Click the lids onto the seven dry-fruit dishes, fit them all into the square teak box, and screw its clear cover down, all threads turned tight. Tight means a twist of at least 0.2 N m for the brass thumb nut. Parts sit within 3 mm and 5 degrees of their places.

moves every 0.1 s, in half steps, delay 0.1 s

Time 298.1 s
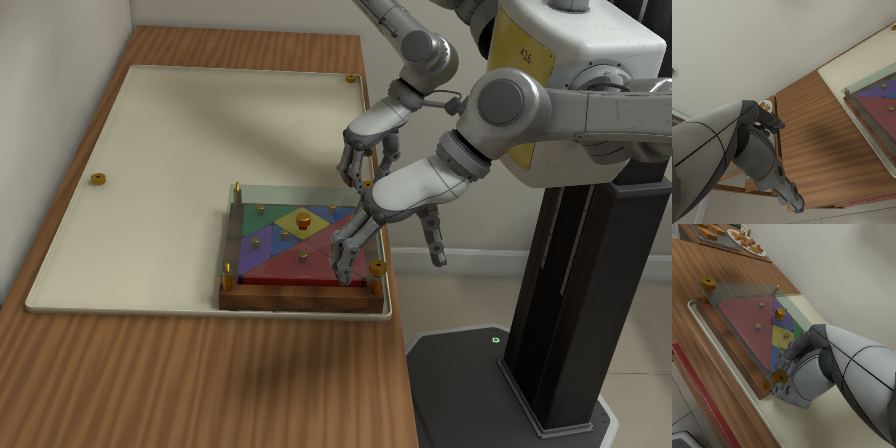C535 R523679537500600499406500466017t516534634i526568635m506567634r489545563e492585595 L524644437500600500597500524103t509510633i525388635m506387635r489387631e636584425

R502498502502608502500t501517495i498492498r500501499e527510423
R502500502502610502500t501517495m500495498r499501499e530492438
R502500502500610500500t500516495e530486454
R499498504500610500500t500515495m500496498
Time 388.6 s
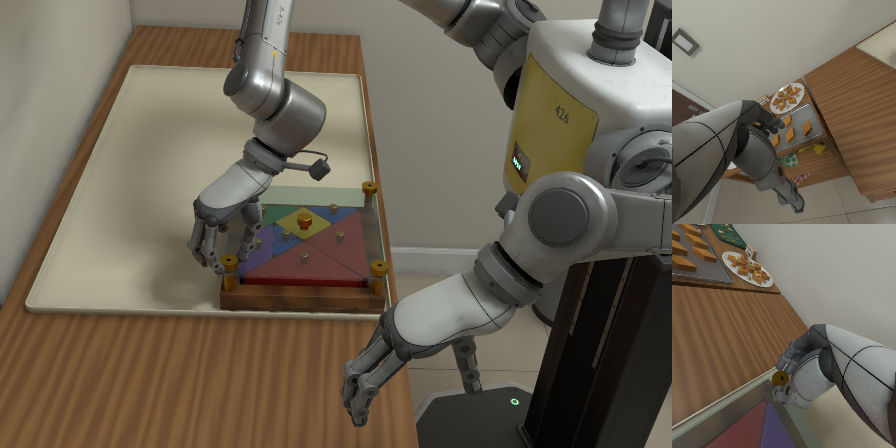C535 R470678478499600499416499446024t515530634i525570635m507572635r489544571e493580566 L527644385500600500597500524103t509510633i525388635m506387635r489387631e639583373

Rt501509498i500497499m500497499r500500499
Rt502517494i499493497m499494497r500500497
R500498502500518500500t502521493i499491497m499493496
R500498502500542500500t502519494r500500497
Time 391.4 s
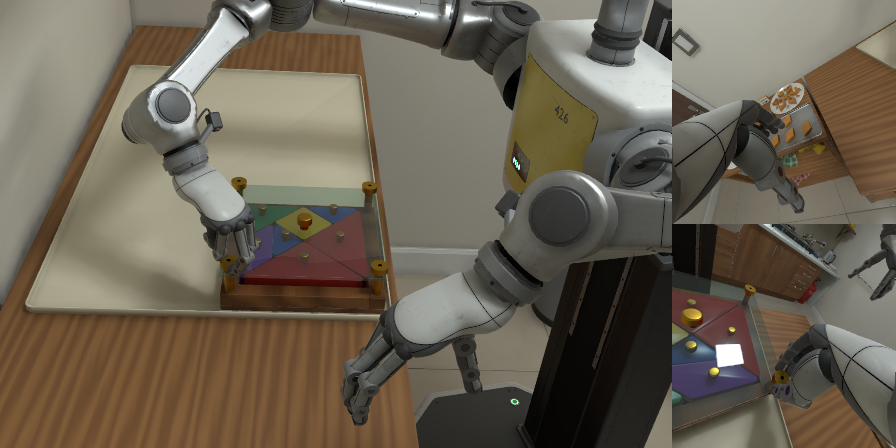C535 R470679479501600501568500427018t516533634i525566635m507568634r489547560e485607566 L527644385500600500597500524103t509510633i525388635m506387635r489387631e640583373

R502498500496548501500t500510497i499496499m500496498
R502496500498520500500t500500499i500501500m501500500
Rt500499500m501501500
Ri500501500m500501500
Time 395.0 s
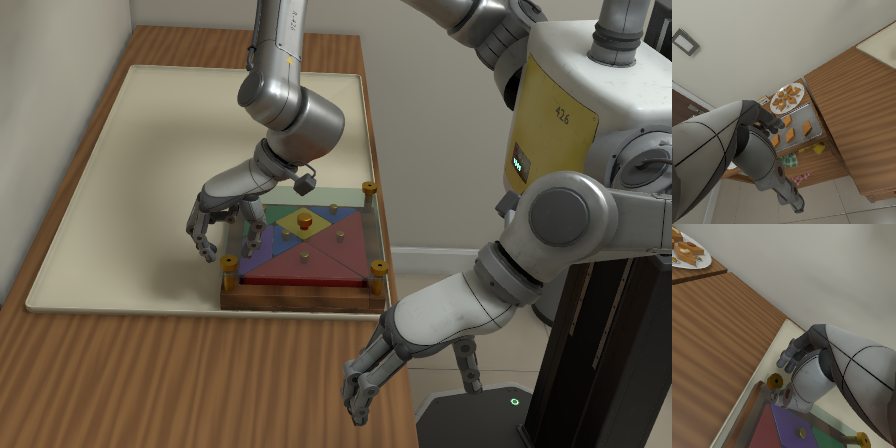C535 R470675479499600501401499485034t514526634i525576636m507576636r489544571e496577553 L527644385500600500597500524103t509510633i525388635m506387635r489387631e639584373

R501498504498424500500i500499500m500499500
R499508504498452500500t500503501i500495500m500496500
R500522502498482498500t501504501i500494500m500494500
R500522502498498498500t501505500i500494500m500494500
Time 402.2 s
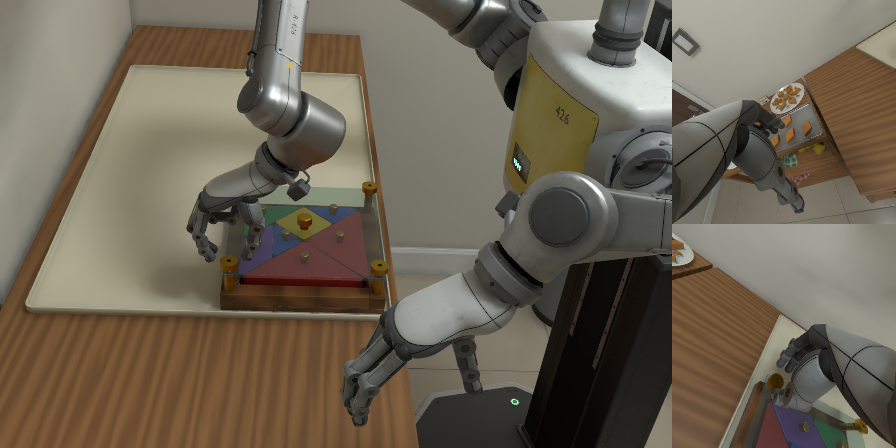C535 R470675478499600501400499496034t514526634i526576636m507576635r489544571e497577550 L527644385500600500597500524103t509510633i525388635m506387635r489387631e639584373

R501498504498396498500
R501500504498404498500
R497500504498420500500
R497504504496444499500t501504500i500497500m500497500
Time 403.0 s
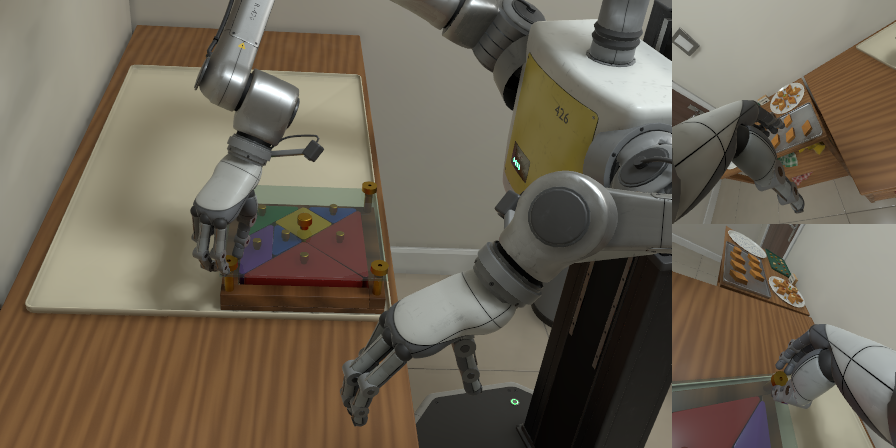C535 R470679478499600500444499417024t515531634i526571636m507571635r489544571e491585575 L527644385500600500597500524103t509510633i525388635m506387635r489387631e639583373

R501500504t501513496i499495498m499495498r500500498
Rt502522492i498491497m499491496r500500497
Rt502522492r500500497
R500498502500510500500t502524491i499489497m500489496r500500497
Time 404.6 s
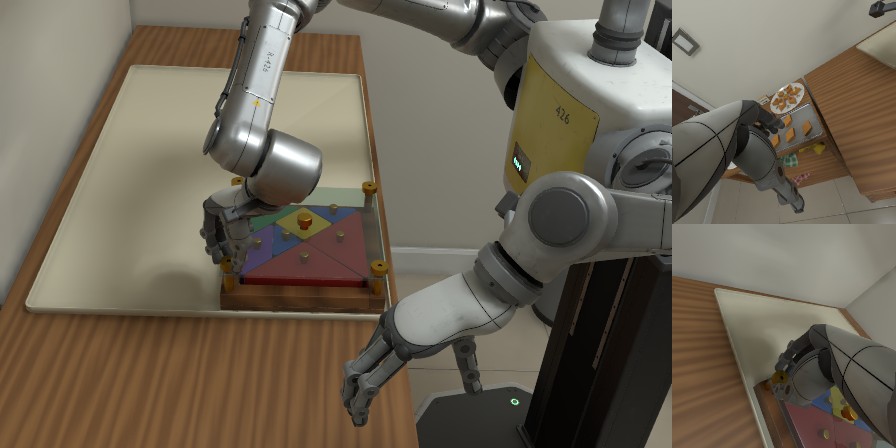C535 R470679478500600500442500582018t516533634i526567635m506568635r489547560e496587534 L527644385500600500597500524103t509510633i525388635m506387635r489387631e639583373

R501498504500608500500t500517495m500494498
R502498502500606500500t501519494i498493498
R501500504500606498500t501520494i498492498m500493497
R503498505500608498500t500519494
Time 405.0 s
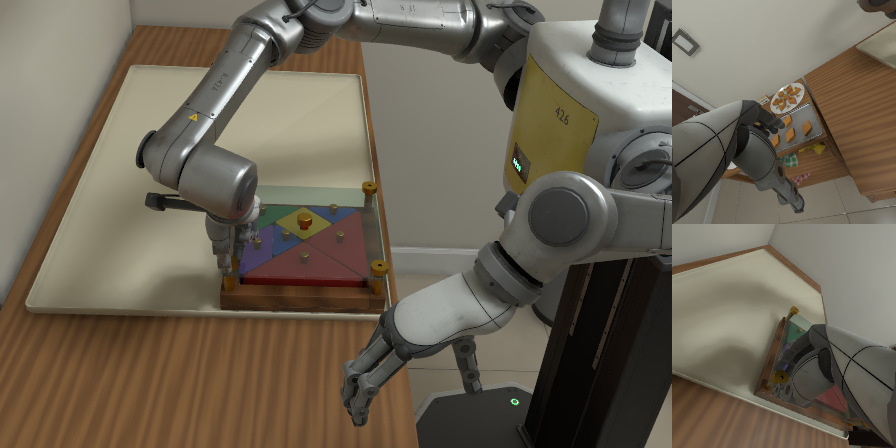C535 R470679478500600501519499598017t516534634i526567635m506568635r488547560e496600526 L527644385500600500597500524103t509510633i525388635m506387635r489387631e639584373

R503498505500608500500t500519494
R503500505500606500500t500518494
R503500505498606500500t500517495i499492498m500494498
R503498505498606500500t500516495i499493498e473522568
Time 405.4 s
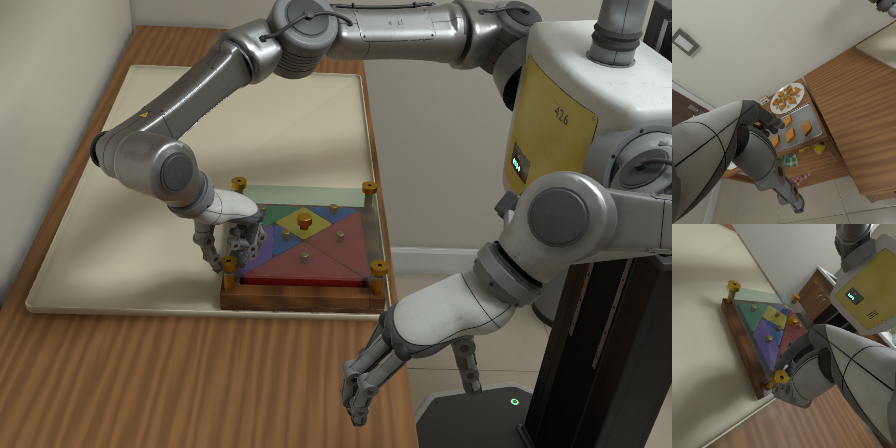C535 R470679478500600501584500555017t516534634i526567635m506568634r488547560e492611530 L527644385500600500597500524103t509510633i525388635m506387635r489387631e639584373

R503500505498608498500t500516495
R504500503498608498500t499515495m501495498
R504498503498608500500t499514496i498494498e482490611
R504498503496602499500t499514496
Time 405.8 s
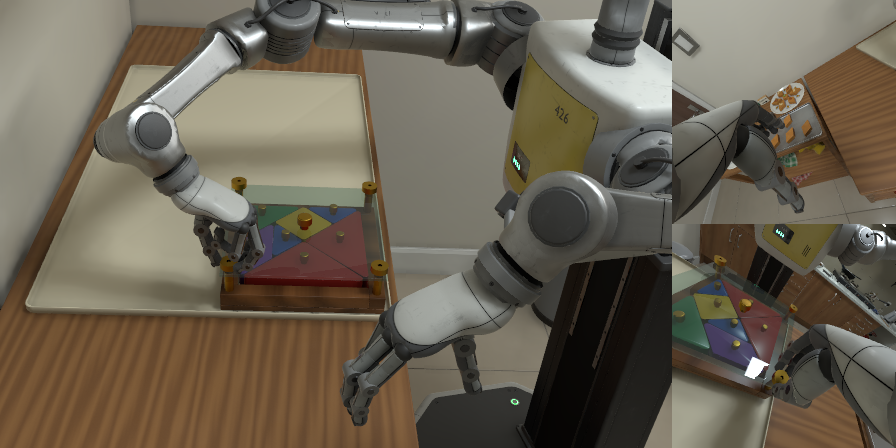C535 R470679479500600501598500478017t516533634i526567635m507568635r488547560e486613549 L527644385500600500597500524103t509510633i525388635m506387635r489387631e640583373

R504498503496586497500t499514496m500496498
R502498502496560497500t499509498i499497499m500497499
R502498502498530500500t500502500i500499500m500499500
R502496500498510500500t500499500i500501500m500501500
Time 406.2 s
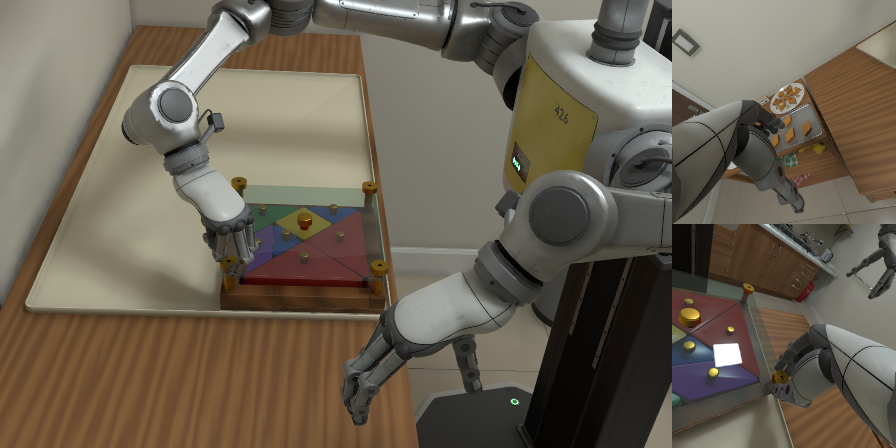C535 R470679479501600500572500430019t516533634i526567635m507568635r488547560e485609567 L527644385500600500597500524103t509510633i525388635m506387635r489387631e640583373

hold
R502498502i500501500m500501500
Rt500500499i500501500m500502500
Rt500497499i500504500m500504500
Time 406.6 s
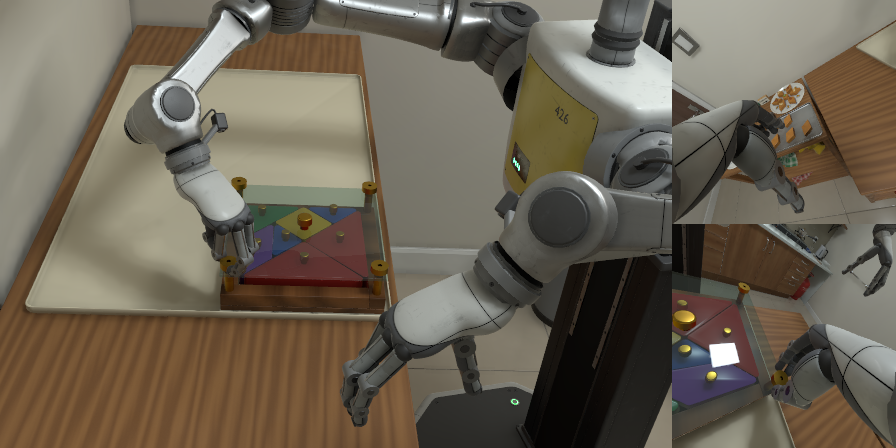C535 R470679478501600500570499429022t515531634i526569635m507569635r488547560e485609569 L527644385500600500597500524103t509510633i525388635m506387635r489387631e640583373

Rt499494500i500508500m500506500r500498504
Ri500506500r501497507
Rr501497507
Rt500499500r501499507
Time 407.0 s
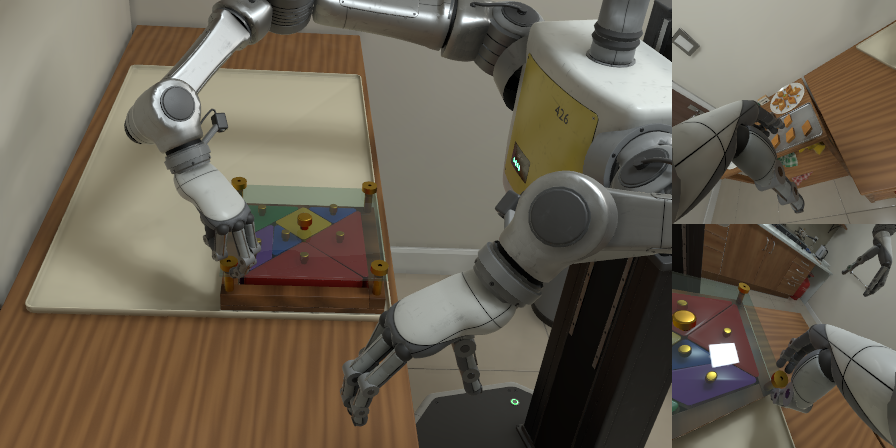C535 R470679478501600499570499429034t514526634i526576635m507575635r489544565e485609569 L527644385500600500597500524103t509510633i525388635m506387635r489387631e640583373

Lr500504501
Rr500500503 Lr499525499
Li501500500r499561478
Lr500564450
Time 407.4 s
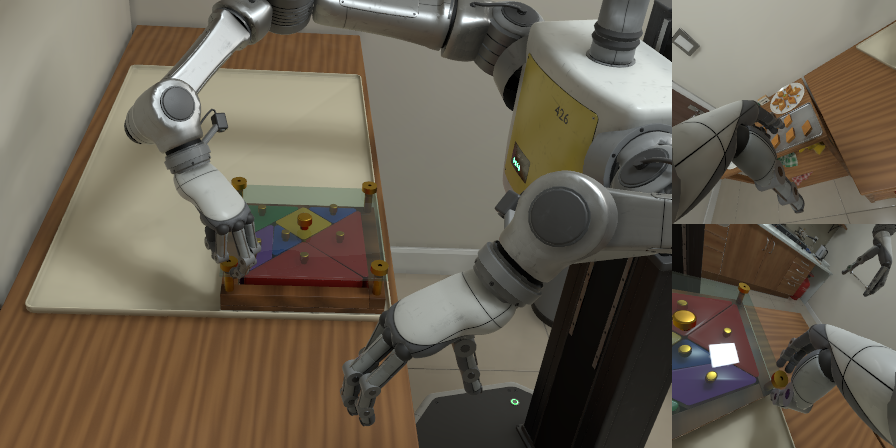C535 R470679478501600499570499429034t514525634i526576635m507576635r490544571e485609569 L527644385500600500597500524103t509510633i525388635m506387635r488403632e640583373

Lr502540444
Lr502511462
Lr501501488
Lr500500496
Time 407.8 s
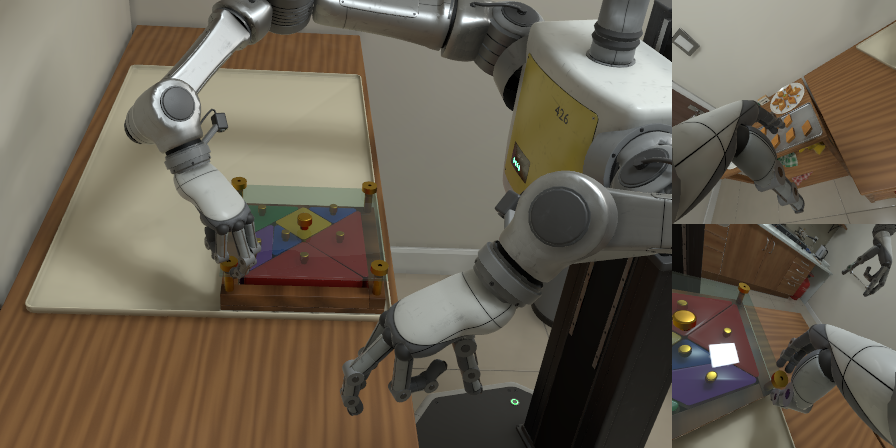C535 R470679478501600499570499429034t514525634i526576635m507576635r489544571e485609569 L527644385500600500597500524103t509510633i526388635m506387635r489457574e640583373

R502492502t500498500i500502500m500502500 L501498506500502500500t501496501i500503501m500502500
R502476502 L497498516500506500500t501492501i500507501m500506500r500499498
R501462504500498500500 L495498528498514500500t502490500i500510500m500509500
R502458511500492500500 L491498543498522500500t502490500i500510500m500511500
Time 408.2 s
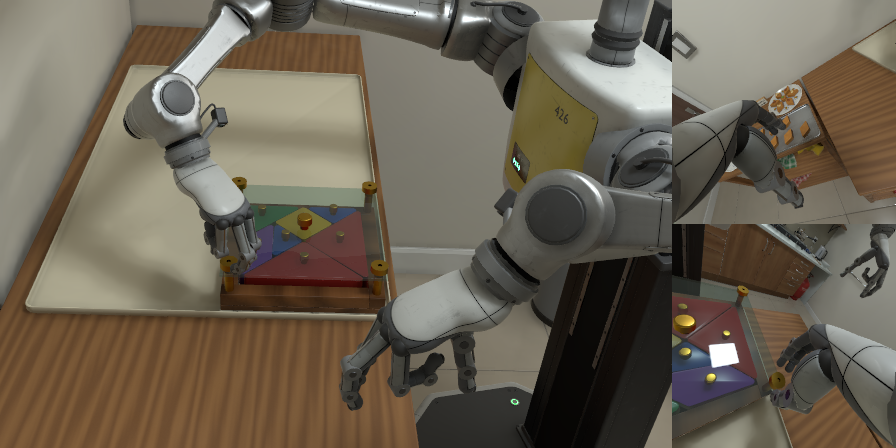C535 R470676479501600499570499429037t514524634i526577635m507577635r489544571e485608569 L526644387500600500598500521096t510504634i526393636m506391635r489457572e639584373

R501462516500486500500 L487496557498526500500t502490500i500509499m500511500
R500470522500476500500 L483496566498532500500t502490500i500509500m500511500
R501478529500470500500 L482498570498534500500t502489500i500510500m500511500
R501486533500466500500 L482500570498534500500t502490500i500511500m500511500
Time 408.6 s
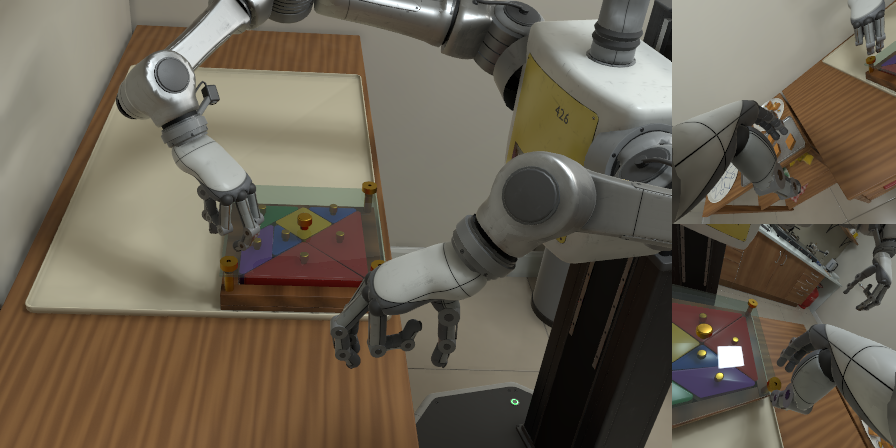C535 R470668482501600499580499440038t514523634i526578635m507578635r489544571e485604569 L523644399500600498600500499070t512492634i526405635m506405635r489457572e633589368

R500490536500464500500 L482498570498536500500t502490500i500511500m500511500
R500494536500462500500 L482498570500536500500t502490500i500511500m500511500
R500496536502462498500 L482498570500534500500t500499500i500501500m500501500
R500498535502462498500 L482498570498534500500t501486498i499508499m500507498r500500498
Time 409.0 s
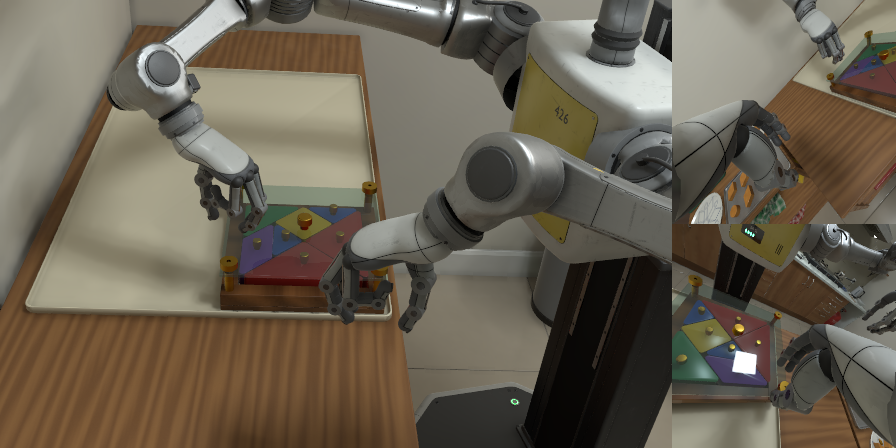C535 R470667490501600499593499464038t514523634i526578635m507578635r489544571e485604569 L519644414500600497596499473044t514479634i526419636m506419635r489457572e621598362

R500498535502462500500 L482498570498536498500t500501500i500503500m500502500r500500499
R500498536500464500500 L482498570498536498500t500498500m500504500e412540492
R502500537500464500500 L482498572498534500500t500493499i500504500m500504500e411532500
R502500537502462500500 L482498572498534500500t500502500i501500500m501500500r500500501
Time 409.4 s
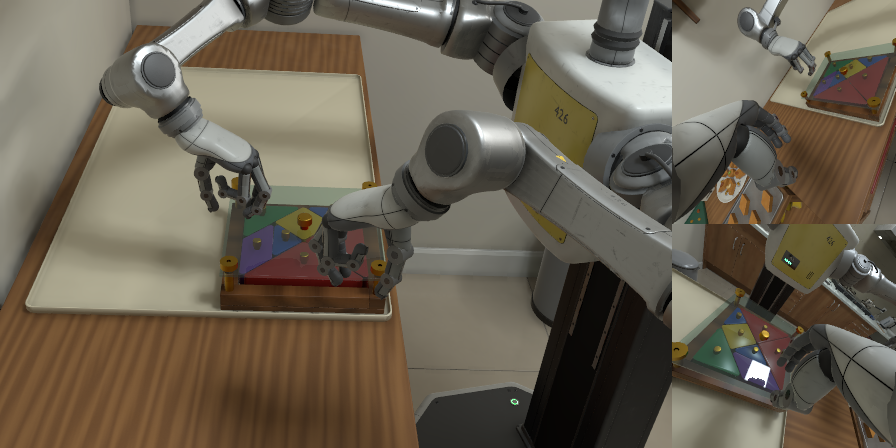C535 R469666497501600499600499491038t514523634i526578635m507578635r489544571e485604567 L514644429500600495585497448038t514477634i526422635m506422635r489457571e603607359

R502498537502462500500 L482498570498534498500t500501501i500499500
R500498535502464500500e502490488 L485498568498534498500i500498500m500499501
R500500535502464500500 L482498570498534498500
R502498535500462500500 L482498572498534498500
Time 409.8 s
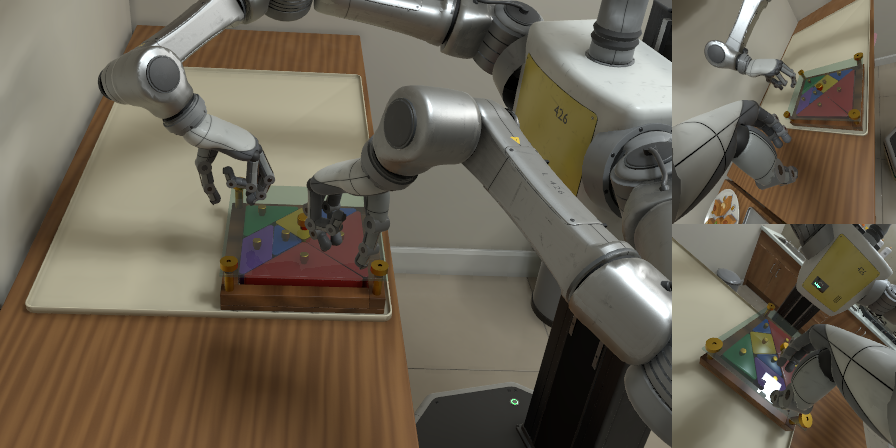C535 R469666504501600500598499519038t514523634i526578635m507578635r489544571e486602567 L510644444500600493569495428038t514476634i526422635m507422635r489457571e583613362

R500498536500462500500 L482498570498534498500
R500498536502464500500 L484498570498536498500
R500498535502464500500 L482498570498536498500
R500498535500464500500e507472497 L482504570498534498500
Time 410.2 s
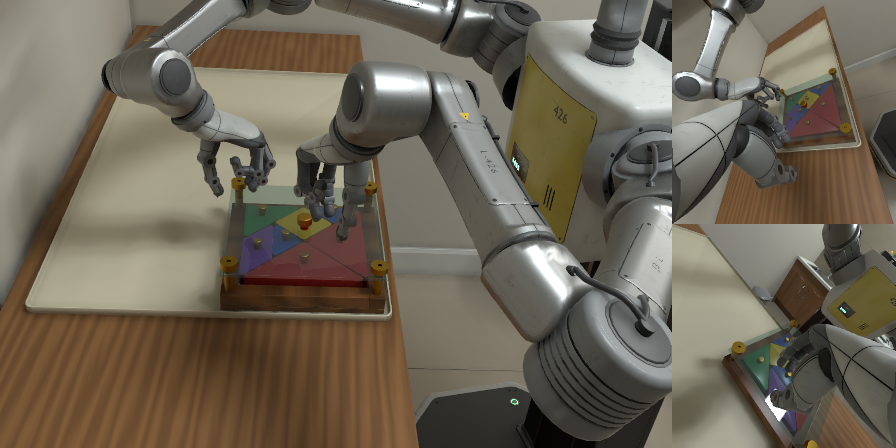C535 R469667512501600500589499546038t514523634i526578635m507578635r489544571e486600568 L506644459500600491547492412037t514476635i526423635m507423636r489457571e564616369

R502498535500464500500e511462498 L482510570498534498500
R502498535502464502500e513460496 L485518568498534498500
R500498536502462500500e510470500 L485528566498532498500
R500498535500462500500e507480507 L486538561498530498500
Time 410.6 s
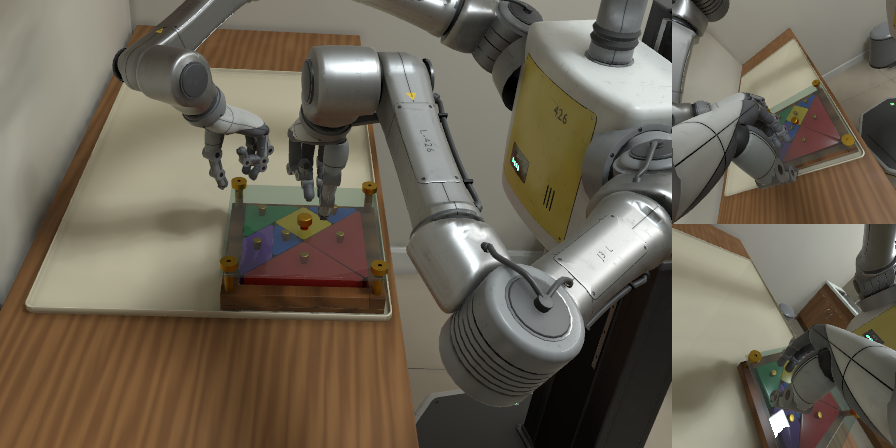C535 R469667519500600501572499569038t514523634i526578635m507578635r489544571e489592569 L502647474500599490522490403037t514476635i526423635m507423636r489457571e547620380

R500500535500464500500 L487548553498526498500
R502500535500464500500 L489554541498520498500
R503502533500464500500 L493554531500514500500
R503504533502464500500 L498556522500510500500
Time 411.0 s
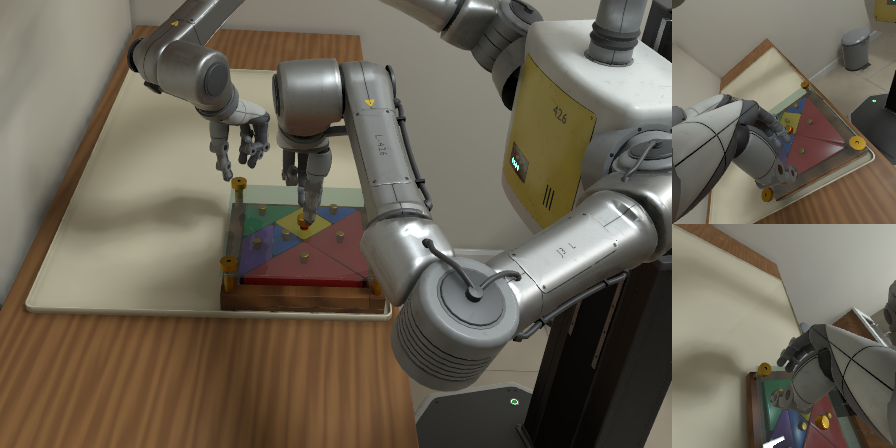C535 R468667527501600500550500587038t514523634i526578635m507578635r489544571e490588573 L499658484501599488504488401037t514476635i526423635m507423636r489457571e536626390

R501508531502464500500 L500556514500506500500
R502514527500470500500 L499552508500504500500
R502518523500478500500 L501548504
R502522514500486500500 L501536504502502502500
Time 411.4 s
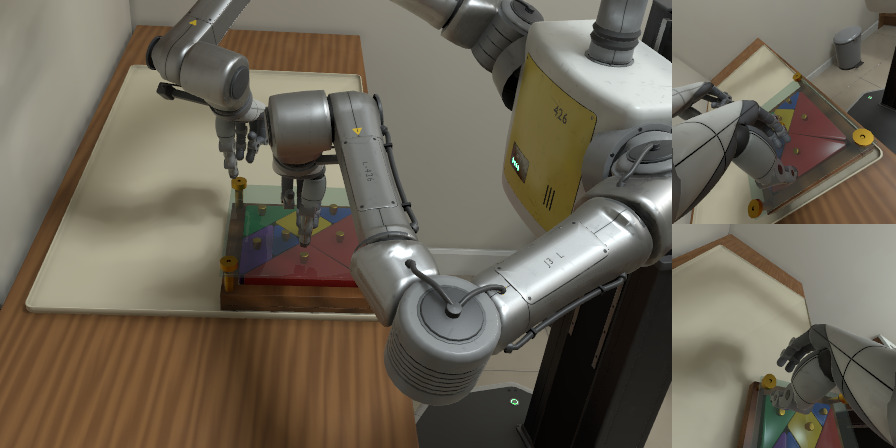C535 R468670533500600500527499596038t514523634i526578635m507578635r489544571e491586578 L498670487501599488499488401037t514476635i526423635m507423636r489457571e534634393

R501520506502492500500 L502526500
R502512500 L502512498
hold
hold
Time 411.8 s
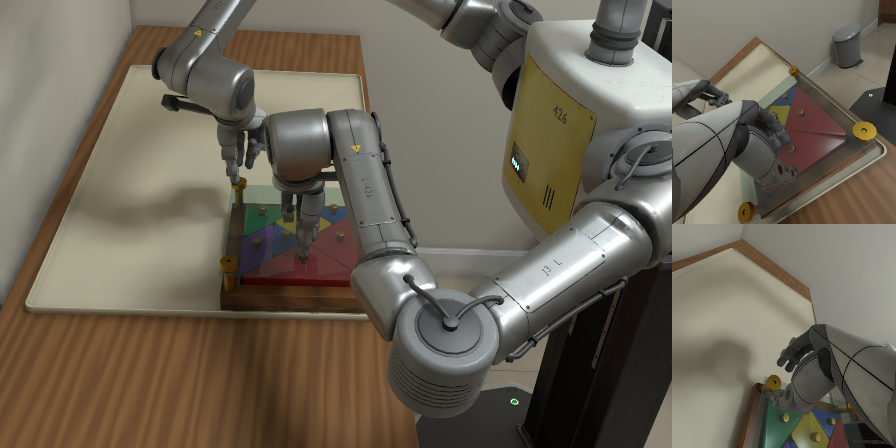C535 R468674534501600501522499598038t514523634i526578635m507578635r489544571e491587578 L498676487500599489499489401037t514476635i526423635m507423636r489457571e535639393

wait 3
R502498498
hold
hold
R502510500 L502510502
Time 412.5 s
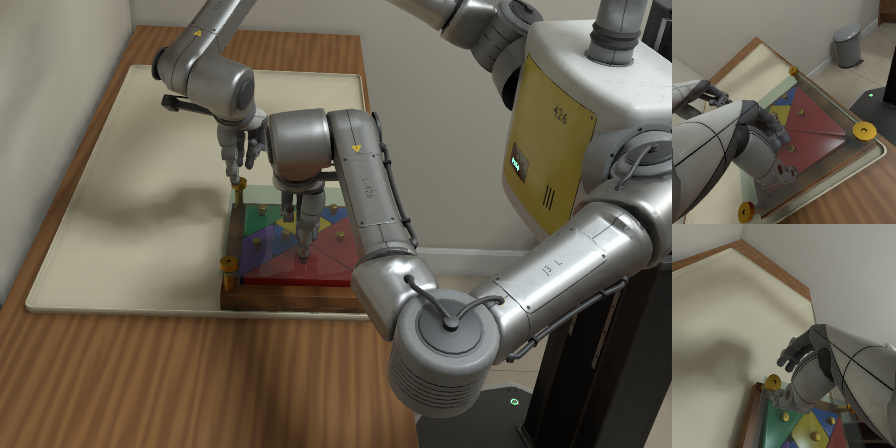C535 R468674534500600501522499598038t514523634i526578635m507578635r489544571e491587578 L498675487500599489499489401037t514476635i526423635m507423636r489457571e535639393

R502520500t500501500i500499500m500499500 L502520502
R502524500t501505500i500495500m500496500 L502524502
R502522500t501508500i500492500m500492500 L500520502
R502512500t502510500i500490500m500490500 L502512500m500499500
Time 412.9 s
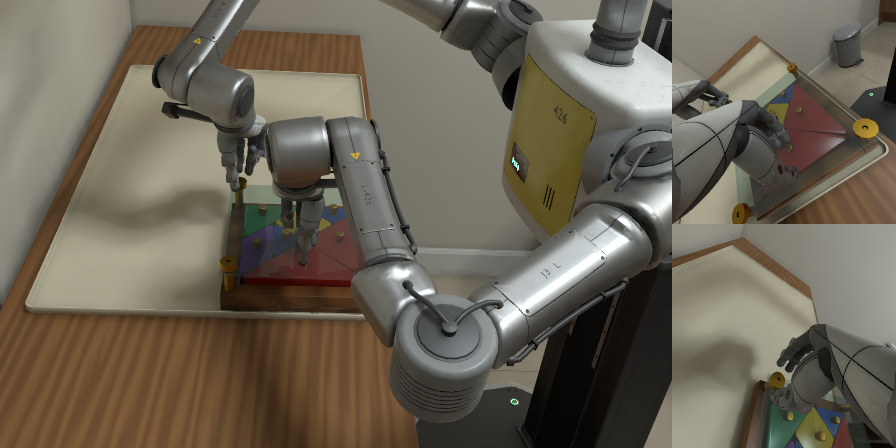C535 R468677534500600501522499598035t514525634i526576635m507576635r489544571e490590578 L498679488500599489499489401037t514476635i526423635m507423635r489457571e536641393

Rt501504500i500496500m500496500 L502512498498500500500i500498501
Rt501510498i499495499m499496499r500500499 Li500497501
Rt503527490i498488495m499490495r500500497 Lm501497501
Rt505541480i497479492m499482491 Li500496502
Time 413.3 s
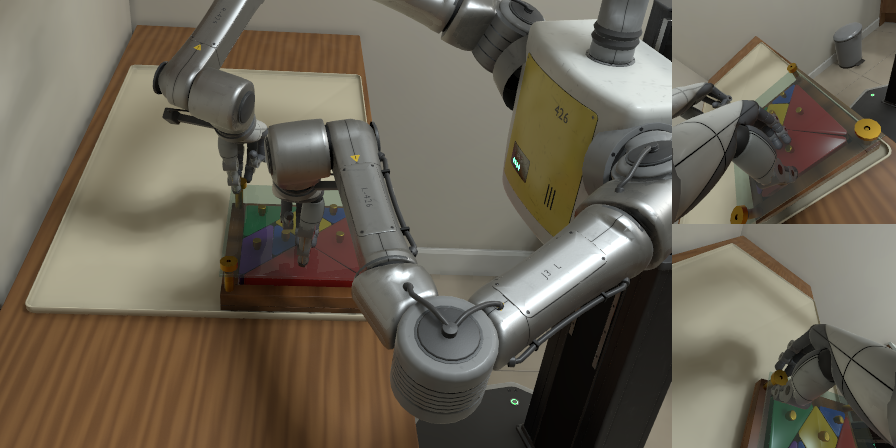C535 R468679534500600501522499598021t515532634i526569635m507569635r489544571e490591577 L498679488500599490499490401035t514476635i525425635m506424635r489457571e536642393

Rt505542478i497478491m499482490r500500497 Li500495502m501496501
Rt505542478i496476491m499481491r500500497 Lm500496501
R500498502500502500500t505542478r500500497
R500498502500516500500t505541478r500500497 Li501494501
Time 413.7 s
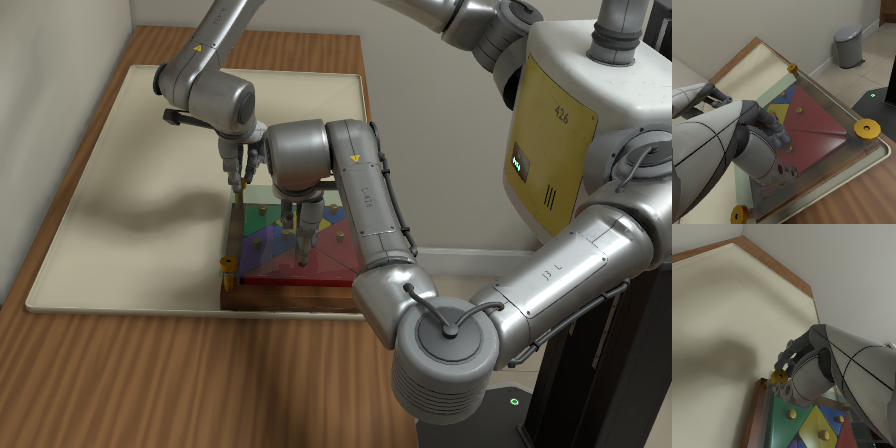C535 R468679534500600501522499598015t516535633i528568635m506566633r489544567e490591577 L498679488500599490499490401037t514476635i525425635m507422635r489457571e536642393

R500498502500530500500t504539481i495478491m500483492r500501497
R500498502500544502500t504536483i495480492m500485493r500501497e496512501 Li501493501
R499498504500554502500t503533486i495481493m500486494r500501497 Li501493501
R499498504498560500500t503530487i495483493m499487494 L502512498
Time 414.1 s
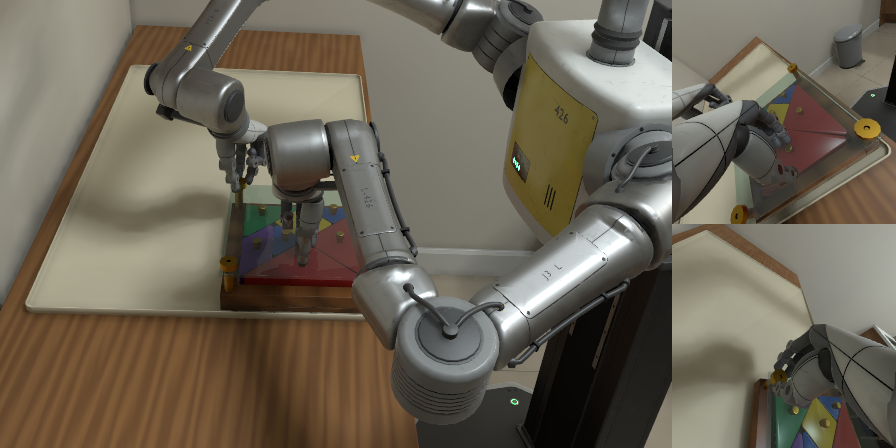C535 R468679534500600501541499591016t516535633i528568635m507566634r489545563e489593577 L498679488500599490499490401037t514476635i525424635m507422635r489457571e536642393

R500498502498560500500t503529488i496484494m499488495r499501498 Li501493502
R500498502500560500500t502528489m499489495 Lm500499501
R502498502500560500500t502527489i497485495r500502499 Li501492501
R502498502500560500500t502528489r500501500e500516524 Li501491501
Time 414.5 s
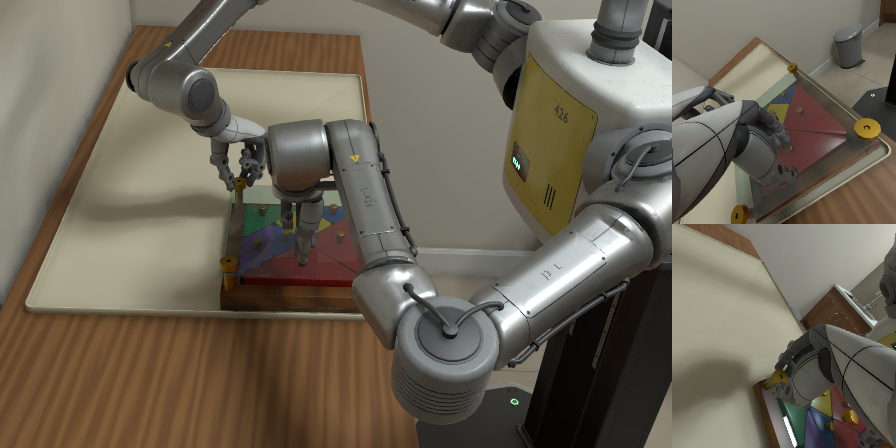C535 R468679534500600501576499565017t516534634i526568635m507566634r489546560e488597581 L498679488500599490499490401037t514476635i526424635m507421635r489457571e536641393

R502498502500560500500t503529488
R502498502498562500500t503530488m499488495 Li501491501
R502498502498560500500t503531488 Li501490501m499500501
R502498502500552500500t503531487i497485494e505506529
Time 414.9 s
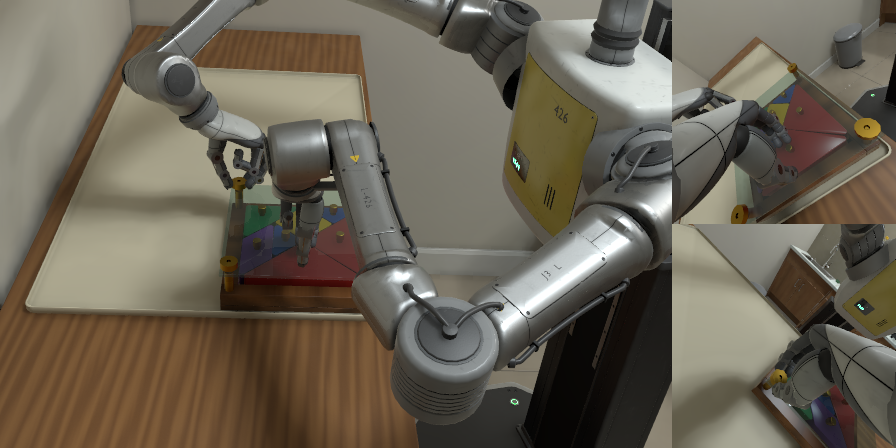C535 R468679534501600501597499526017t516533634i526567635m507567634r489547560e489599587 L498679488500599490499490401037t514476635i526424635m507421635r489457571e536641393

R502498500500540500500t503530488i497486495
R502498498498522500500t502530488
R503498496498508500500t502523492i498491497m500490496 Li501489502
R503498496t500508498i499497499m500496499 Lm500499501
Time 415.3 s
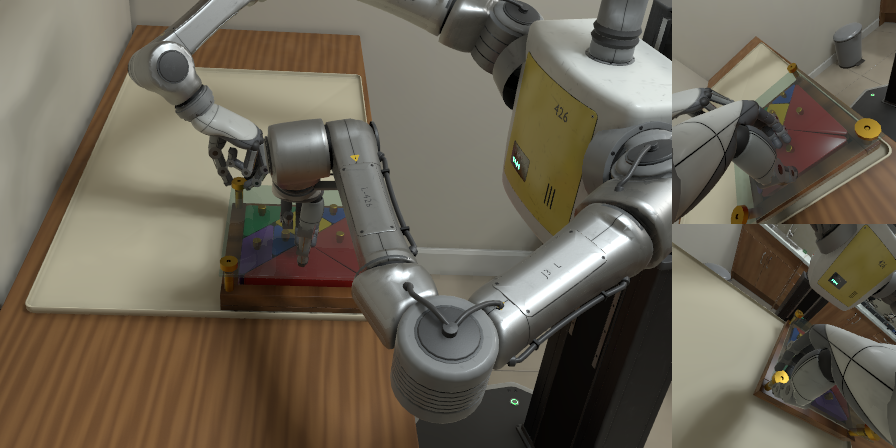C535 R468679535501600500600499498016t516534634i526565635m507567635r489547560e490600593 L498679488499599490499490401037t514476635i526424635m506422635r489457571e536641393

R503496496t500499500i500501500m499500500
Rm499500500
Ri500501500m500501500 Li501488502m501499501
R502498498t500500499i500501500
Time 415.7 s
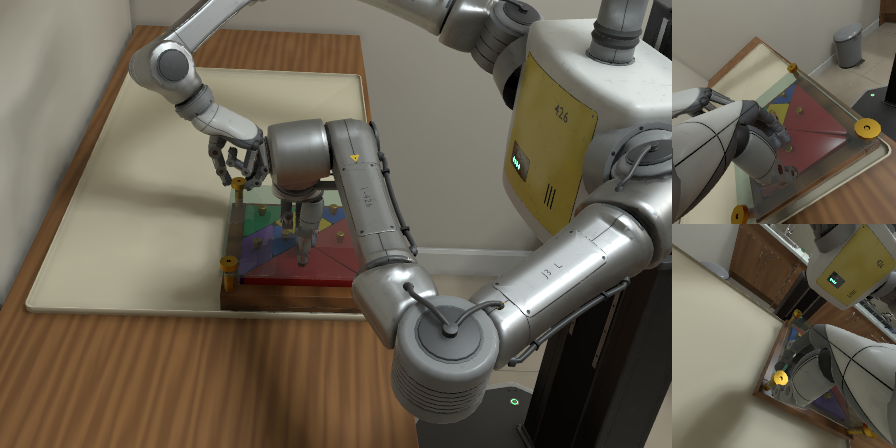C535 R468679534501600500600499497021t515531634i526568635m506569635r489547560e490600593 L498679488500599490499490401037t514476635i526423635m507422635r489457571e536641393

Rt500498500i499503500m501503500
Rt499494500i499507500m500507500r500499503
Rt498490500i499512500m500509500r500499505
Rt499493500i500508500r500499506 Li501488501
Rr500499506
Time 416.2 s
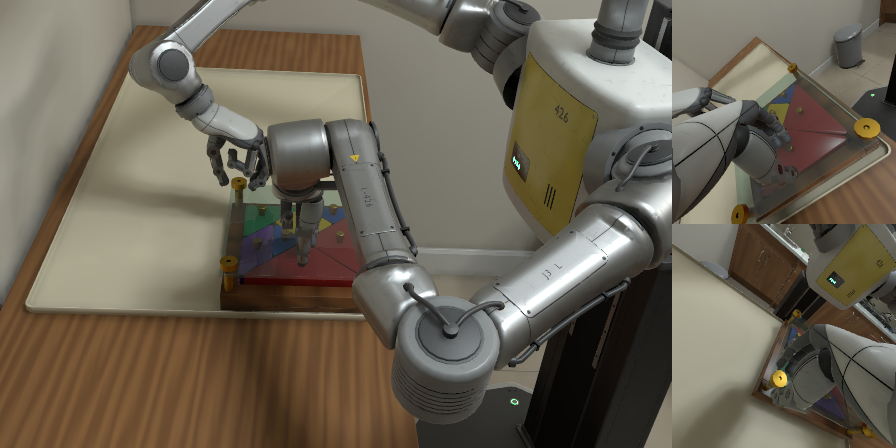C535 R468679534501600500600499497037t514524634i525577635m507576635r489546564e490600593 L498679488500599490499490401038t514476635i526423636m507422636r489457571e536641393

Rt501506500i500496500m500496500r500498507
R502502502t502510500i500492500m500492500 Lm500500501
Rt502512500i500489500m500489500
Rt502510500i500489500m500490500
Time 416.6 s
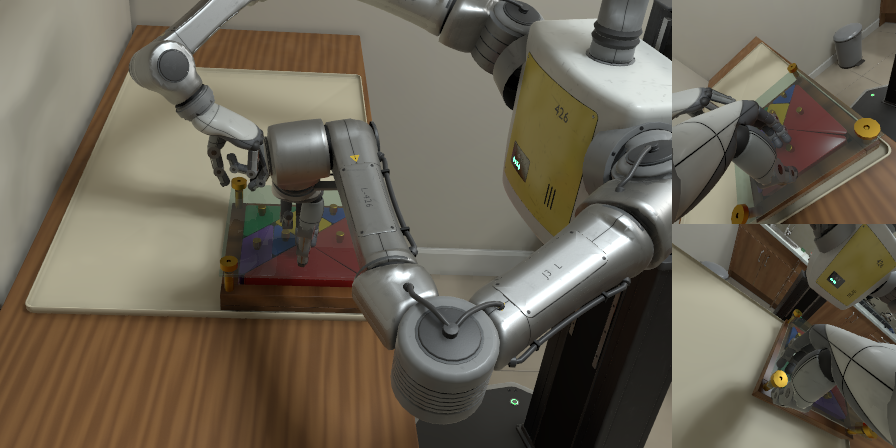C535 R468679534501600500600499497028t515529634i526574635m507572635r489544571e490600593 L498679488499599490499490401038t514476635i526423635m507422636r489457571e536641393

R500500500t500506498i499498499m500497498r500500499 Li501488501
Rt502521492i498493497m500493495r500500497 Lm499500500
Rt504537482i497485493m499485491
Rt505541479i498481492m499482491r500500497
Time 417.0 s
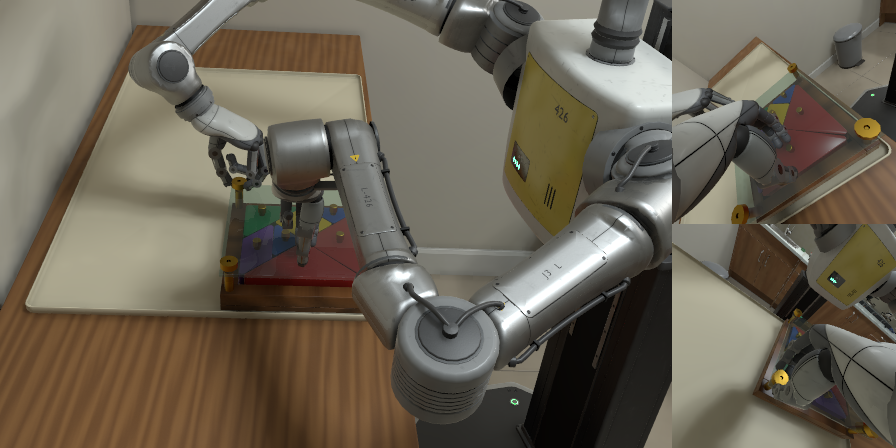C535 R468679534501600500600499497018t516534633i525569635m507567634r489544570e490600593 L498679488500599490499490401038t514476635i526422635m507422636r489457571e536641393

Rt505541479i497478491m499480491r500500497
Rt505541479r500500497
R504496501500506500500t505541479i496479492r500500497 Lm501500500
R504498501500520500500t505541479r500501497
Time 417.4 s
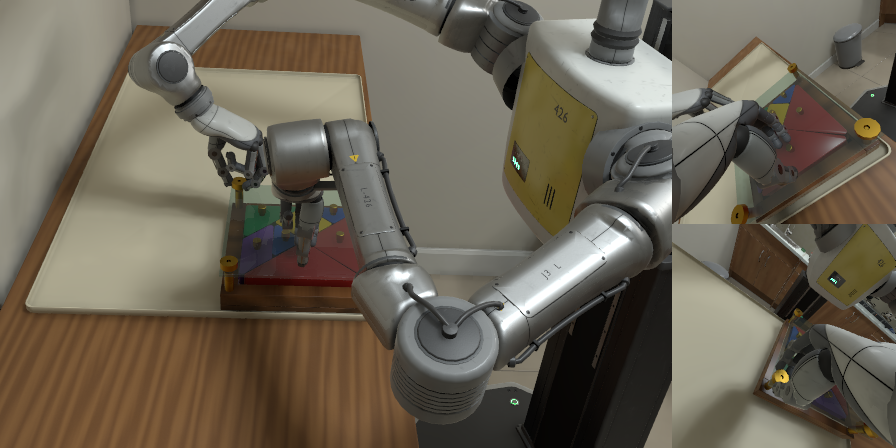C535 R468679534501600500600499497016t516535633i525568634m506566634r489544566e490600593 L498679488500599490499490401038t514476635i526422635m506422635r489457571e536641393

R504498501500536500500t504540479i497480492m500482491r500501497 Li500489502
R502498500500548500500t504539481i497481493m500484492r500501497 Lm500499500
R502498500500554500500t504538482i498482493r500501497
R504498503498548500500t504537483m498485493 Li501490501
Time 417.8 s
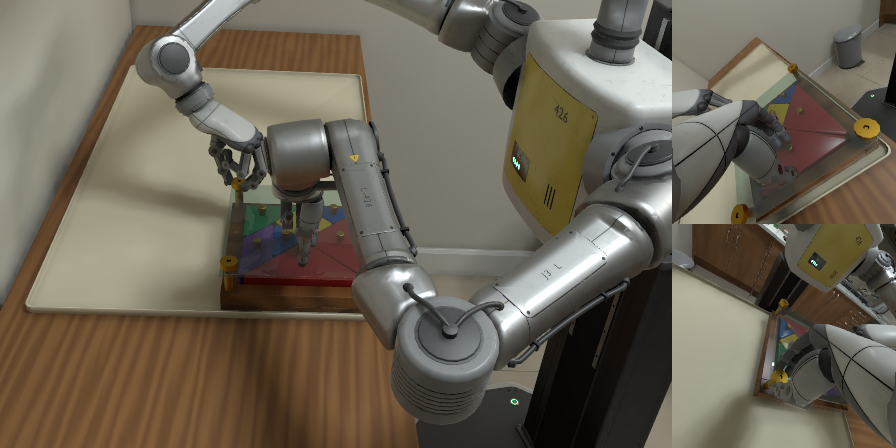C535 R468679534501600500595500469016t516534633i525567634m508566634r489545562e492600598 L498679488500600490499490401038t514476635i525422636m507422635r489457571e536641393

R504498503498536500500t503536483i497484494r500501498
Rt503535484m498486493r500501499e505496509 Lm500501500
Rt501522492i497490497m500492497
R504498501500504500500t500504499i500498499m501499499r500500501
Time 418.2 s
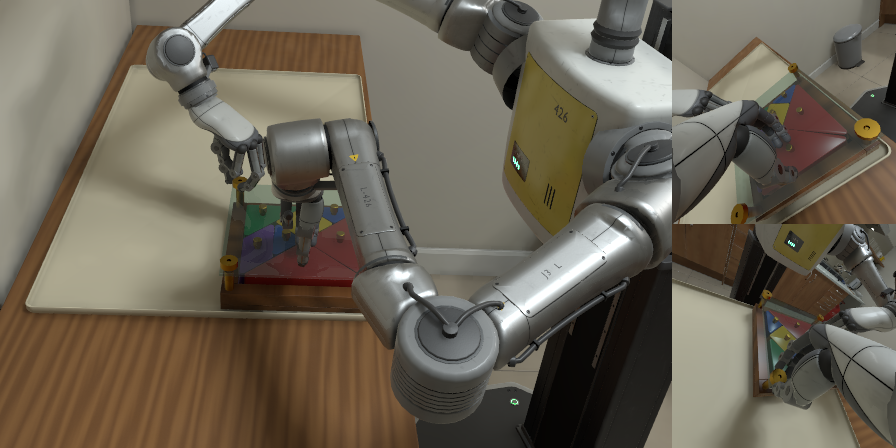C535 R468679534501600499587499452016t516534633i526568634m506565634r489546560e494600604 L498679488500600490499490401038t514476635i526421635m507422635r489457571e536641393

R504496503t500499500i501500500m501501500r500499501
Rm501502500 Li500491501
Rt500500499i500501500 Li500492501
Ri500501500m500502500
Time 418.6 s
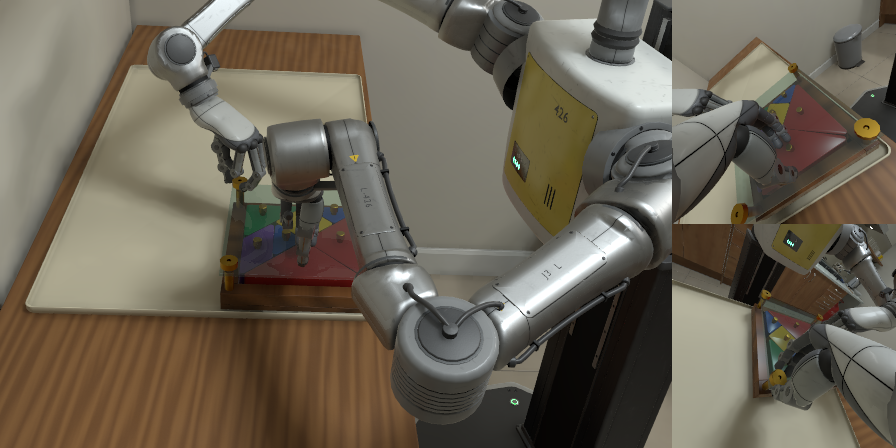C535 R468679534501600499587499450020t515531634i527569635m508567634r489545561e494599605 L498679488500600490499490401038t514476635i526421635m507423635r489457571e536641393

Rt500498500i501504500m500504500
Rt499493500i500508500m499510500r500499504
Rt498490501i499510501m499510501r500499506
Rt499493501i498507501r500499506 Li501492502
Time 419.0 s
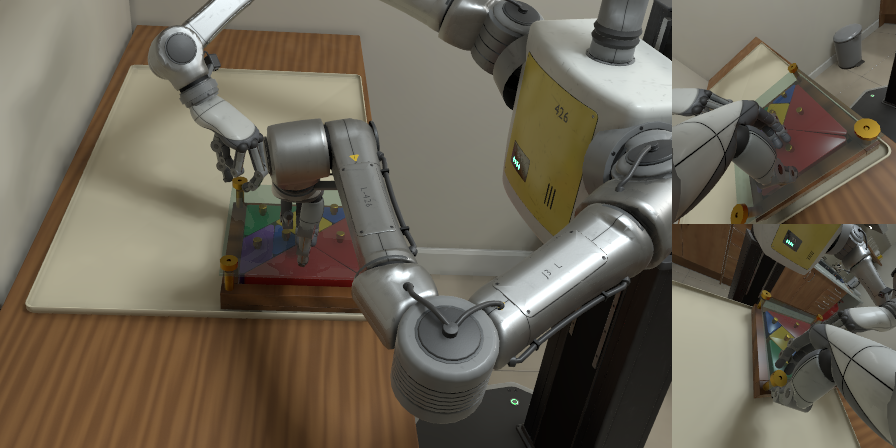C535 R468679535501600499587499450031t515527633i527574635m507574634r489545563e495599605 L498679488500599490499490401038t514476635i525422635m507423635r489457571e536641393

Rt500498501i499502501r500499506
R500490500t500502500i499499500m500500501
R500472500
R510458500500496500500m500499500r500500501
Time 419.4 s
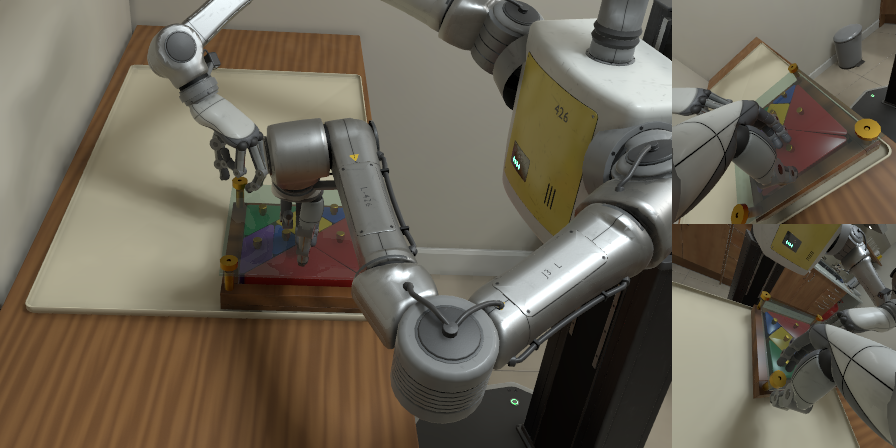C535 R468677535501600499587499450039t514523634i526578636m507578635r489543570e495599605 L498679488500600490499490401038t514476635i526422636m507423635r489457571e536641393

R526456500500488500500 Li500492501
R545462499500480500500
R563472500500470498500
R575482502502464498500
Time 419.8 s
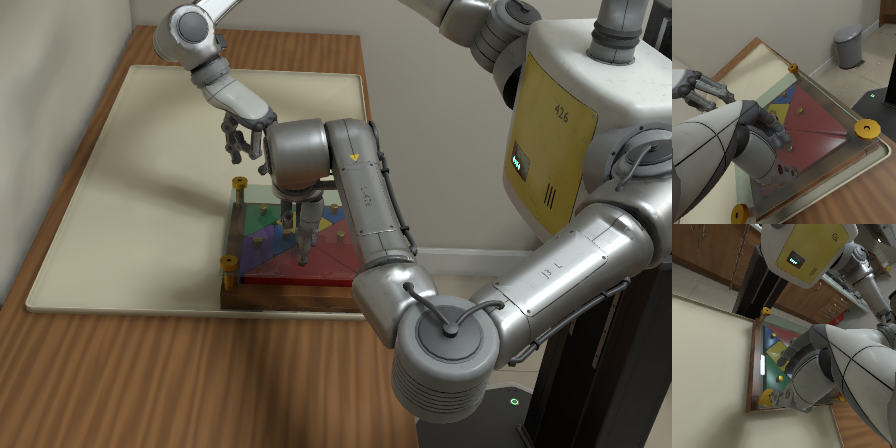C535 R475669535500600499592499460038t514524634i525578635m507578635r489543571e497594607 L498679488500600490499490401038t514476635i525422636m507423635r489457571e536641393

R579488503500462500500
R583494501500462498500e505484497
R583498501500462498500e502484490
R581500501500462498500 Li501493501
